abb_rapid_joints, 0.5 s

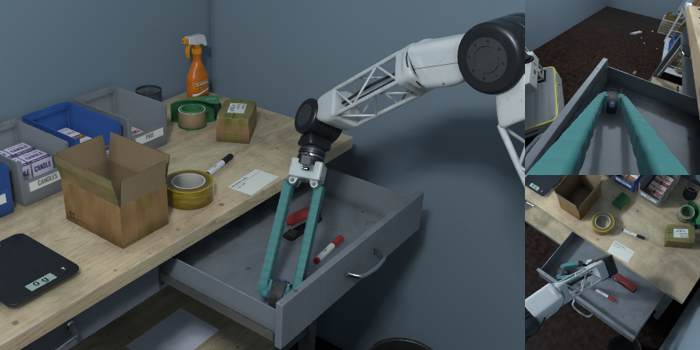R joints -36 32 95 35 76 47, 526 615 44, -56 29 -78, 45 89 0, 32. Torso joints 190. Camera -724 807 999, 88 -10 -46, -11 -99 1
MoveAbsJ [-35.6,32.3,95.0,35.1,75.9,46.5], vmax, fine, tool0;
g_MoveTo 31.7;
Set_torso [190.2];

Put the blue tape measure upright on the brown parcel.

MoveAbsJ [-35.6,32.4,94.8,35.1,76.2,46.7], vmax, fine, tool0;
g_MoveTo 17.2;
